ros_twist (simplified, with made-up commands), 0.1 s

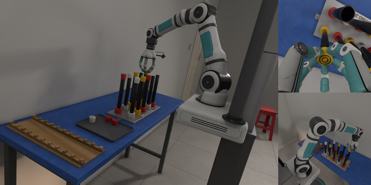R 546 -253 254, 0 0 -100, 51 86 0, 25, tips 0 -19 145, 19 -6 146, 12 17 146, -12 17 145, -19 -6 146. Base. Camera -24 1056 475, 40 -88 -26, -88 -45 17

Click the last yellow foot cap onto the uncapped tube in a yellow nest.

twist: {linear: {x: -0.010, y: 0.007, z: -0.054}, angular: {x: 0.00, y: 0.00, z: 0.00}}
gripper: {position: 0.010}
thumb: {thumb_x: 0.000, thumb_y: 0.000, thumb_z: 0.000}
index: {index_x: 0.000, index_y: 0.000, index_z: 0.000}
middle: {middle_x: 0.000, middle_y: 0.000, middle_z: 0.000}
ring: {ring_x: 0.000, ring_y: 0.000, ring_z: 0.000}
little: {little_x: 0.000, little_y: 0.000, little_z: 0.000}
cmd_vel: {linear: {x: 0.000, y: 0.000}, angular: {z: 0.00}}
